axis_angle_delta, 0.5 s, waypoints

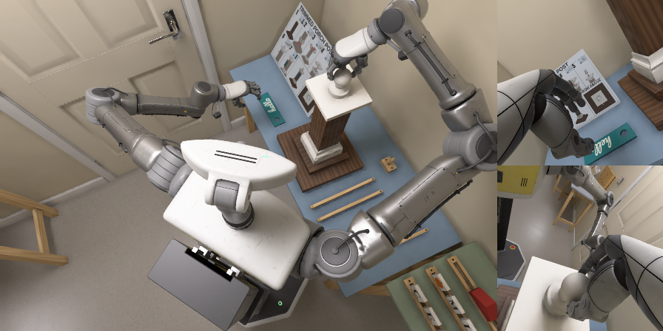R 562 -25 1209, 2 0 -100, -55 83 -1, 28, tips 13 19 134, 17 79 135, 7 47 78, -10 43 69. L 543 302 859, 30 -21 -93, -76 53 -37, 54, tips 13 -16 134, 25 -86 135, 6 -86 135, -11 -86 131. Base. Camera -38 -141 1997, 27 25 -93, 51 -85 -8

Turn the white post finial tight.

right position: 0.0 0.1 0.0; rotation: 0.00 0.00 -1.00 60.4; gripper: 1.3; thumb: 0.1 1.6 -0.2; index: 0.1 -1.3 -0.2; middle: 0.0 0.0 -0.6; ring: 0.0 0.1 -0.6
left position: -0.1 -0.1 0.1; rotation: 0.54 -0.82 -0.18 0.1; thumb: 0.0 0.0 0.0; index: 0.0 0.0 0.0; middle: 0.0 0.1 0.0; ring: 0.0 0.0 0.0
base: 0.0 0.0 0.1
